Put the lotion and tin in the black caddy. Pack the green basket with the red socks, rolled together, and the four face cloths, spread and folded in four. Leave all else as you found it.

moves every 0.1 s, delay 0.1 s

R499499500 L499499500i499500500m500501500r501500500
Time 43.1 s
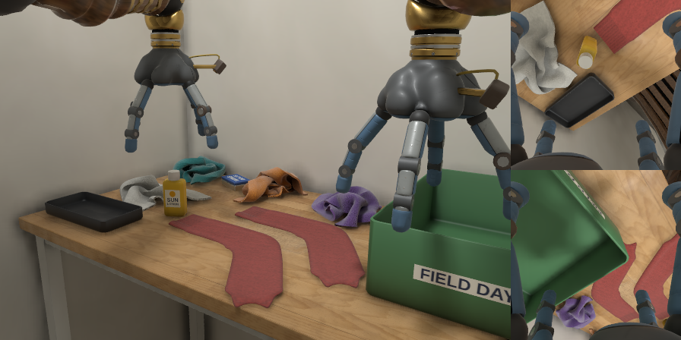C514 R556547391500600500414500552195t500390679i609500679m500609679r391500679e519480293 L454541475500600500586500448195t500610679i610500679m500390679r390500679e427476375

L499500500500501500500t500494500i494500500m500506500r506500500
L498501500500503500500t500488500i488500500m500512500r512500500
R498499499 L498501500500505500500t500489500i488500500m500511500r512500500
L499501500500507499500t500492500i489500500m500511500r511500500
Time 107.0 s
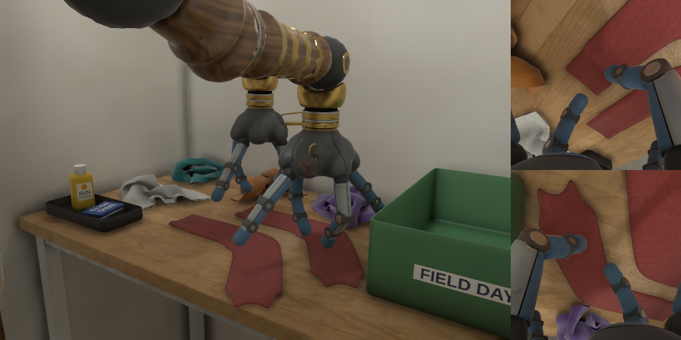C514 R525574422500600500452500588039t500470679i646500657m500529679r354500657e475483333 L501572480499600499582500443040t500530679i646500657m500470679r354500657e458451400

R498502499 L498507499
hold
hold
L499499500
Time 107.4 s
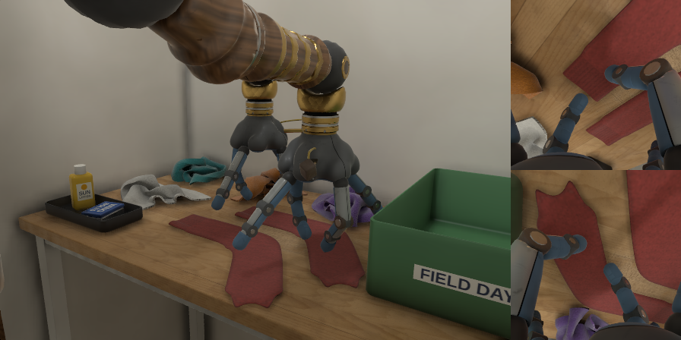C514 R525575422500600500452500588039t500470679i646500657m500529679r354500657e475483333 L501575480500600500582500443040t500530679i646500657m500470679r354500657e456452402

hold
Le494506502
R499499500 Le487512502
Le484514503
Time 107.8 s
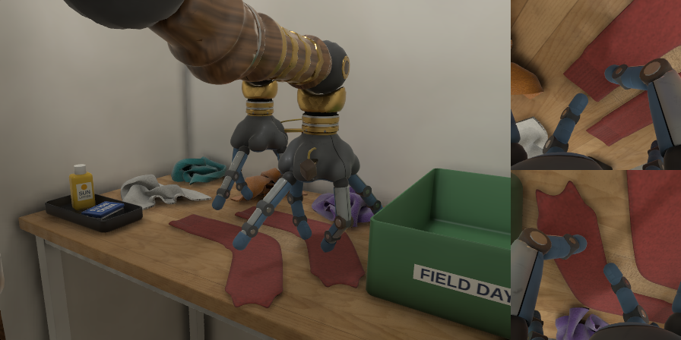C514 R525575422500600500452500588039t500470679i646500657m500529679r354500657e475483333 L501575480500600500582500443040t500530679i646500657m500470679r354500657e455453402

Le483514504
L498500500e483513506
L498500500500500499500e484512507
Le484511507
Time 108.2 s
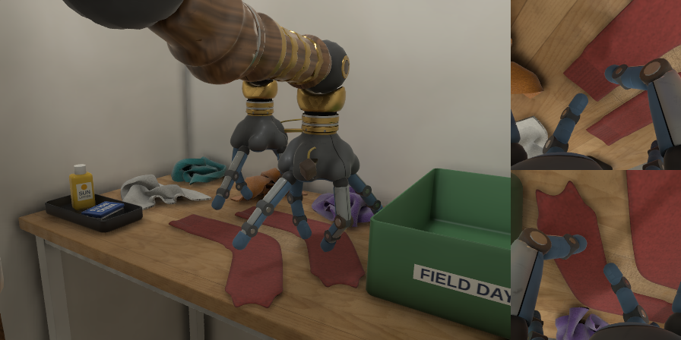C514 R525575422500600500452500588039t500470679i646500657m500529679r354500657e475483333 L501575480499600500582501443040t500530679i646500657m500470679r354500657e448459403

Le484511508
L499499500e485510509
Le486509509
Le487508510
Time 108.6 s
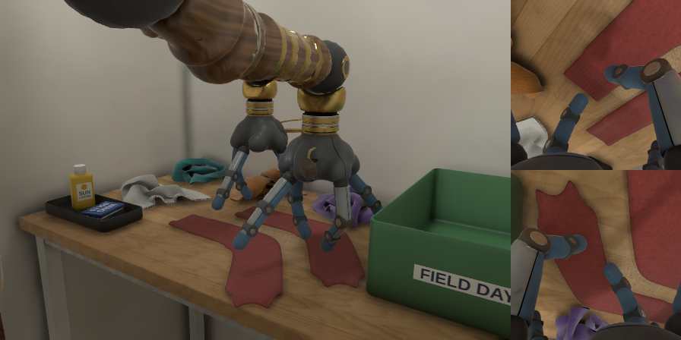C514 R525575422500600500452500588039t500470679i646500657m500529679r354500657e475483334 L501575480500600500582500443040t500530679i646500657m500470679r354500657e441464405

Le487507510
Le488506511
Le488506511
Le489505511
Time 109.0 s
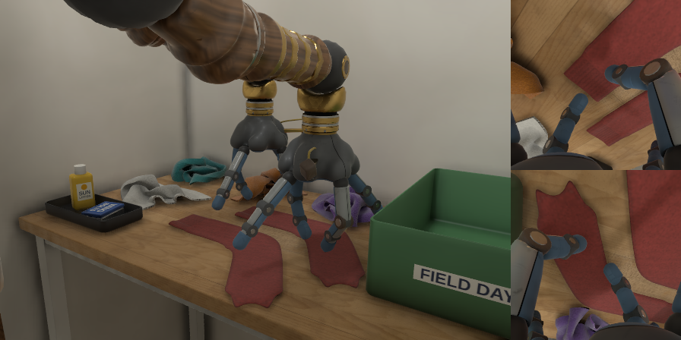C514 R525575422500600500452500588039t500470679i646500657m500529679r354500657e475483333 L501575480500600500582500443040t500530679i646500657m500470679r354500657e434468409

Le490504510
Le491504510
Le493503509
hold
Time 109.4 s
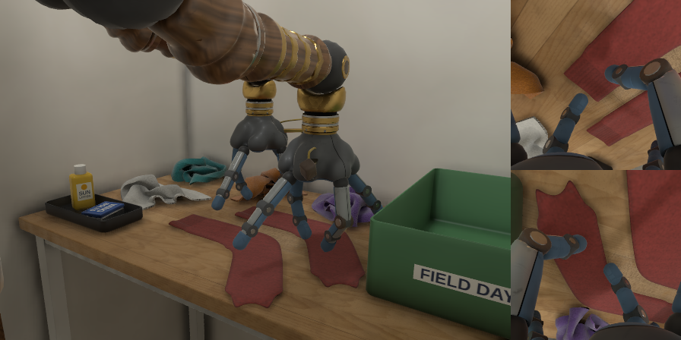C514 R525575422500600500452500588039t500470679i646500657m500529679r354500657e475483333 L501575480500600500582500443040t500530679i646500657m500470679r354500657e429470413

hold
L499500499
R500501499 L499501499
R501503498500501500500 L499503500
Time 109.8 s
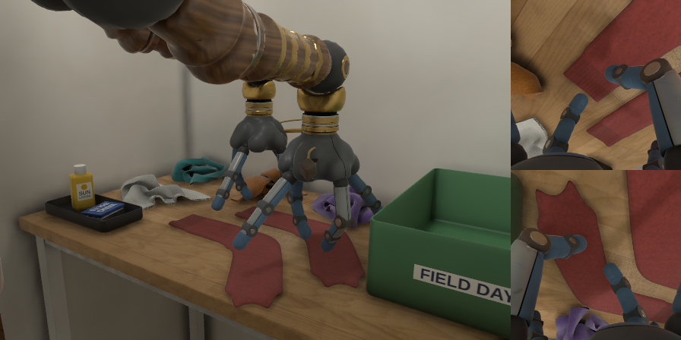C514 R525575422500600500452500588039t500470679i646500657m500529679r354500657e475483333 L501575480500600500582500443040t500530679i646500657m500470679r354500657e428471413

R503506498500502500500 L499505500
R504507497500502500500 L500507500
R504508497500502500500 L500508500
R503508497500502499500 L499507500
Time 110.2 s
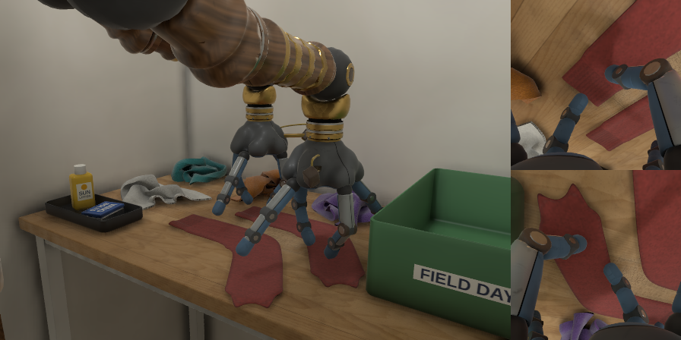C514 R527578421499600500454500589039t500470679i646500657m500529679r354500657e475483334 L502578480500600500582500443040t500530679i646500657m500470679r354500657e429470415

R502506497500502499500 L499506500
R501504498 L499504500
R500501499500501500500
hold
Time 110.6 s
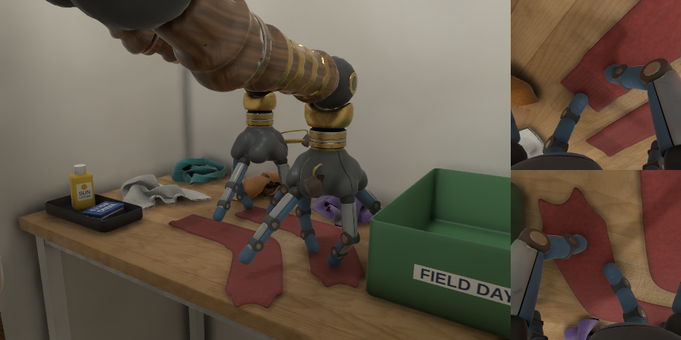C514 R528581420500600500456500590039t500470679i646500657m500529679r354500657e476483335 L502581480500600500582500443040t500530679i646500657m500470679r354500657e430469416

hold
hold
R499501500 L499501500
R499503500 L499503500
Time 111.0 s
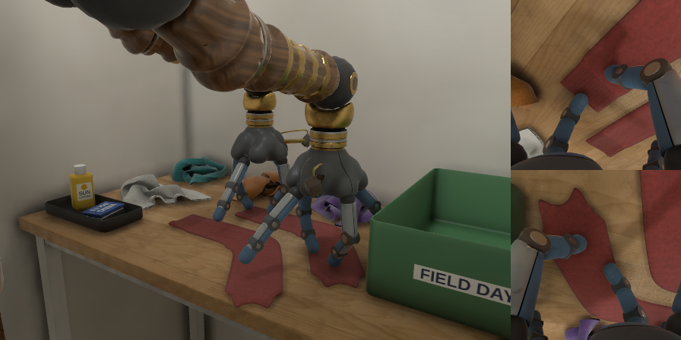C514 R528581420500600500457500590039t500470679i646500657m500529679r354500657e476483335 L502581481500600500582500443040t500530679i646500657m500470679r354500657e430469416

hold
hold
hold
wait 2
R499501499 L499501499
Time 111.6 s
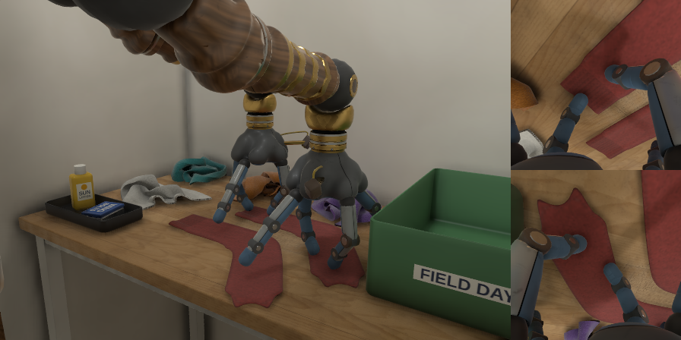C514 R528582420500600500457500590039t500470679i646500657m500529679r354500657e476483335 L502582481500600500582500443040t500530679i646500657m500470679r354500657e431469416

L499502499
R499501500
Rm500501500
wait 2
Lt500501500
Rt500502500m500500501 Lt500499500m500501500
R499500500t500505500m500496500 L499500499t500495500m500504500
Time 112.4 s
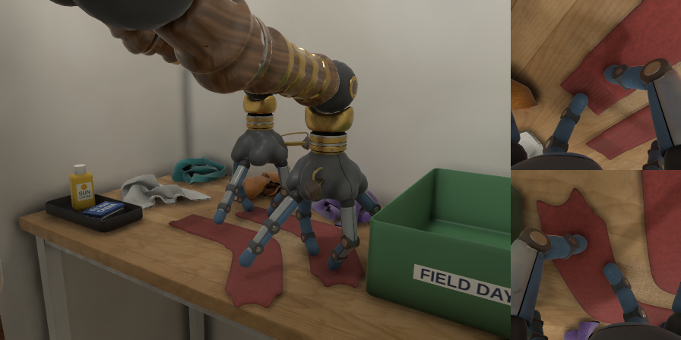C514 R528583420500600500457500590039t500470679i646500657m500529678r354500657e476483335 L502582481500600500582500443039t500529679i646500657m500470679r354500657e431469417

R498500501 L500500498
R498500502t500505500m500495500 L501500498t500495500m500504500
R498500502t500505500m500496500 L501500498t500495500m500504500
R498500502t500505500m500496500 L501500498t500495500m500504500
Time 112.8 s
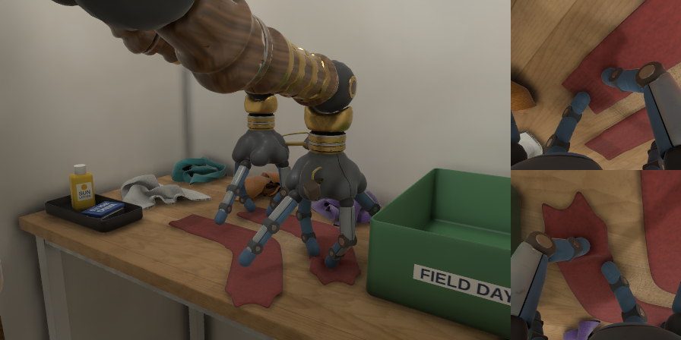C514 R528583421500600500457500590029t500476679i646500657m500524679r354500657e476483335 L502582480500600500582500443029t500523679i646500657m500475679r354500657e431469417

R498500501t500505500m500496500 L501500498t500495500m500504500
R498500501t500505500m500496500 L501500498t500495500m500504500
R497500502t500505500m500496500 L501500497t500495500m500504500
R497500502t500505500m500496500 L502500497t500495500m500504500
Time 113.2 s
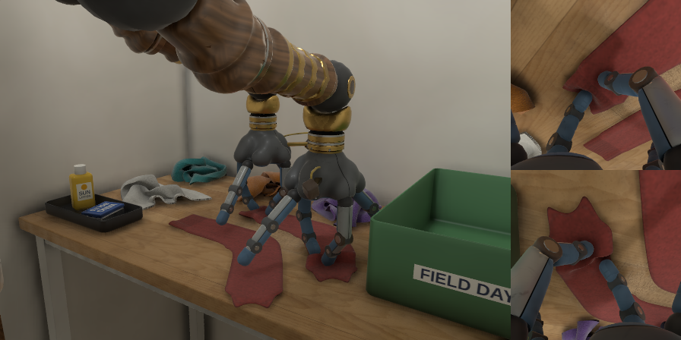C514 R528583422500600500457500590017t500483679i646500657m500519678r354500657e477483336 L503582479500600500582500443017t500517679i646500657m500479679r354500657e432468417

R498500502t500505500m500496501 L502500498t500495500m500504500
Rt500505500m500496501 L501500498t500496500m500504500
R498500501t500505500m500496500 L501500498t500495500m500504500
R498500502t500505500m500495500 L502500498t500495500m500504500
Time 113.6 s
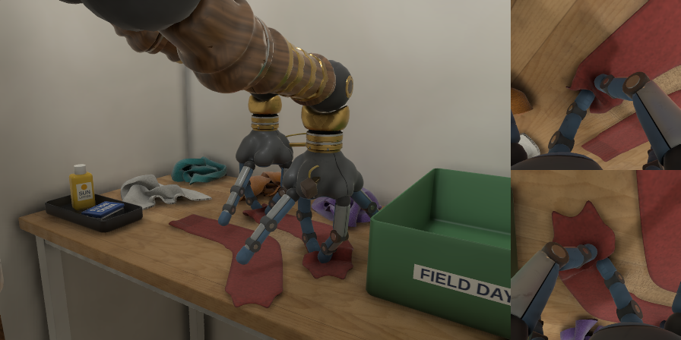C514 R527583423500600500457500590005t500489679i646500657m500514679r354500657e477483336 L504583479500600500582500443007t500511679i646500657m500484678r354500657e433468417

R498500502t500505500m500495500 L502500498t500495500m500504500
Rt500506500m500495500 Lt500495501m500504501
Rt500502499m500494500 Lt500494500m500502500
Rt500507496m500493496 Lt500491495i497500502m500512494r502500501
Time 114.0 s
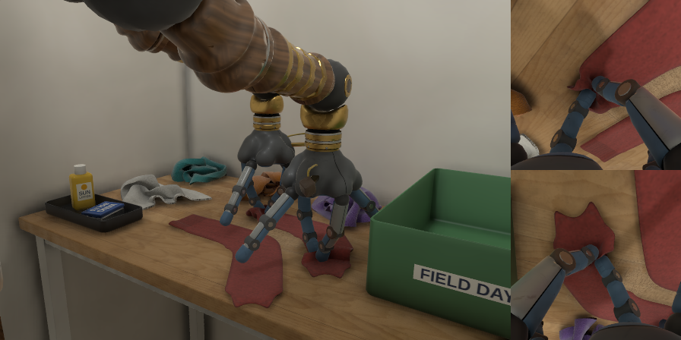C514 R527582424500600500457500590000t500492681i646500657m500511680r354500657e477483337 L505582478500600500582500443000t500506681i646500657m500486680r354500657e433468417

Rt500518490i495500505m500479487r505500505 L499501499t500481488i493500506m500526484r505500504
Rt500527484i493500506m500469477r507500506 Lt500474481i492500506m500537473r508500506
Rt500529481i492500506m500464473r508500506 Li492500506m500536474r508500506
Ri492500506r508500506 Lt500474482i492500506r508500506
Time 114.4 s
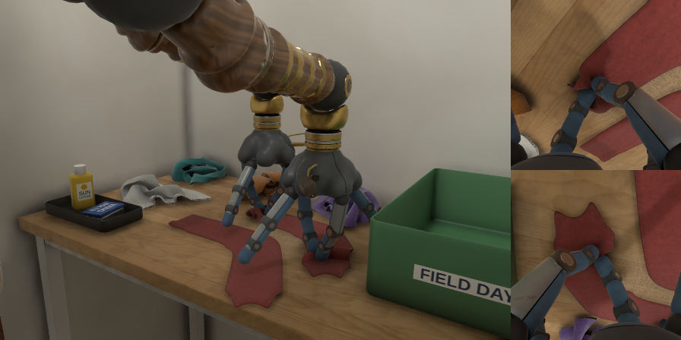C514 R527582424500600500457500590000t500492681i641500662m500511680r359500662e477483337 L505582478500600500582500443000t500506680i639500663m500487680r360500662e433468417

Ri492500506r508500506 Li492500505r508500505
Ri492500505r508500505 Li492500505r508500505
R498499499i492500505r508500505 L499499500i492500505r508500505
R498497499i492500505r508500505 L499497500i492500505r508500505
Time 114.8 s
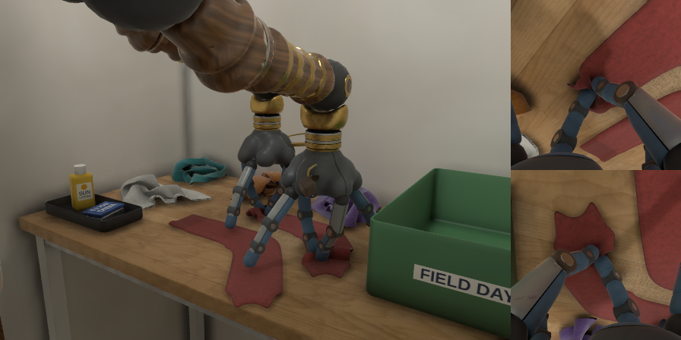C514 R527582424500600500457500590000t500492681i630500669m500511680r370500669e477483337 L505582478500600500582500443000t500506680i629500669m500487679r370500669e433468417

R499494500i492500505r508500505 L499493500i492500504r508500504
R499490500i491500505r509500505 L499490499i492500504r508500504
R499488499 L498488499i493500504r506500503
R499487499i495500502r505500502 L498487499i495500503r504500503
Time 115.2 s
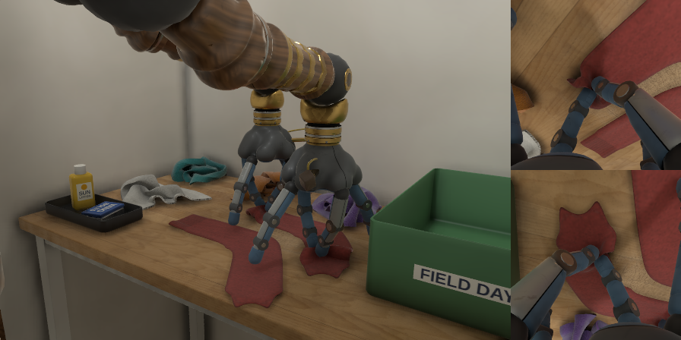C514 R527580424500600500457500590000t500492681i622500674m500511680r378500674e477483336 L506580478500600500582500443000t500506680i621500674m500487679r379500674e432469415

R499487500i496500501r504500501 L498487499r504500502
R499487500i497500501r503500501 L499487500r503500502
R499488500 L499487500
R499489500 L499489500
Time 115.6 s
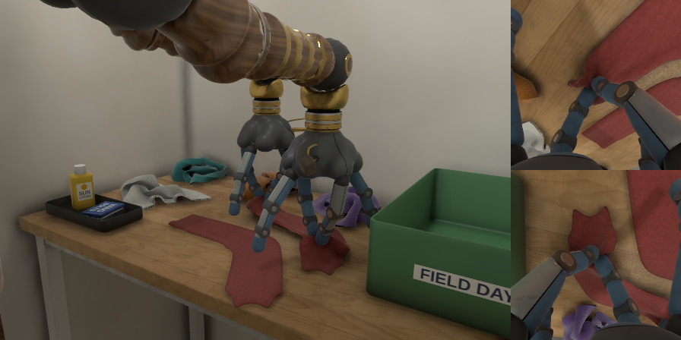C514 R527574423500600500457500590000t500492681i616500677m500511680r384500677e476483335 L505573478500600500582500443000t500506680i616500677m500487679r384500677e430470413

R499491500 L499492500
R499493500 L499494500
L498496499
L498498499
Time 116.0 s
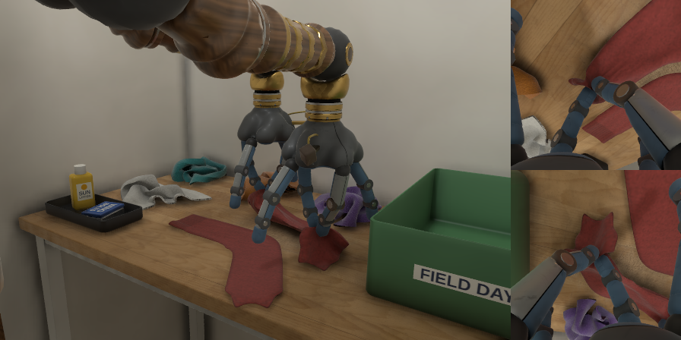C514 R527570424500600500457500590000t500492681i616500677m500511680r384500677e476483334 L506570478500600500582500443000t500506680i616500677m500487679r384500677e429470412

L499499500
hold
hold
R499495499 L498496500
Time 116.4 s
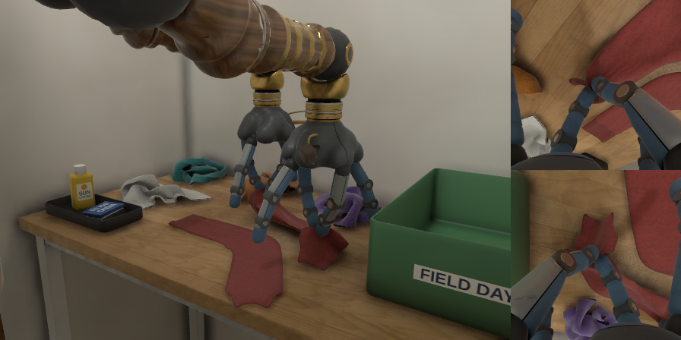C514 R527570424500600500457500590000t500492681i616500677m500511680r384500677e476483334 L505570478500600500582500443000t500506680i616500677m500487679r384500677e429470412

R499490499 L498491499
R499486500 L499486499
R499482500 L499482500
R499480499 L499479500
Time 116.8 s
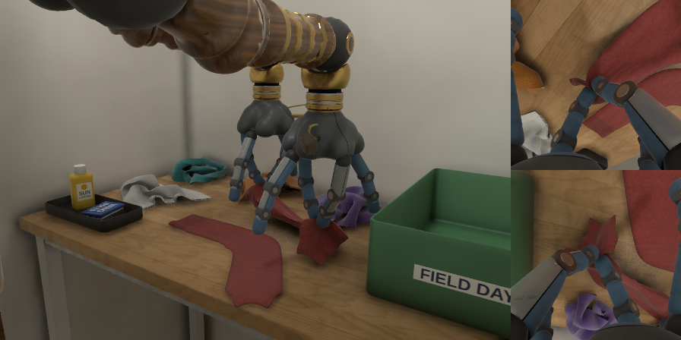C514 R527566424500600500457500590000t500492681i616500677m500511680r384500677e475483334 L505566478500600500582500443000t500506680i616500677m500487679r384500677e428471411

R498479499 L498478499
R496479499 L497479498
R494482497 L494482497
R491486494 L491486495
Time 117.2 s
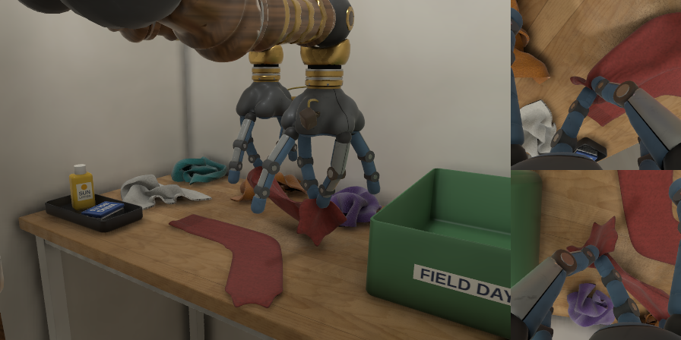C514 R526557423500600500457500590000t500492681i616500677m500511680r384500677e474483333 L505557478501600500582500443000t500506680i616500677m500487679r384500677e426472410

R489489493 L488490493
R486493491 L485494490
R482497489 L483497488
R480499488 L480498488
